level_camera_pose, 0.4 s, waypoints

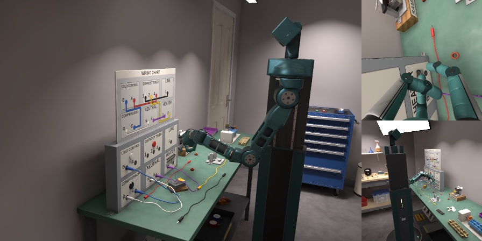R 35 517 1584, -28 74 61, 19 67 -72, 29, tips 0 30 107, 17 10 153, -17 10 152. Base. Camera 1504, 1 21 98, 100 -3 0
R509629646472574561519567428029t500500500i500500500m500500500 B500500500

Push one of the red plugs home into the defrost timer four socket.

R518646670490576564510565424029i500500499
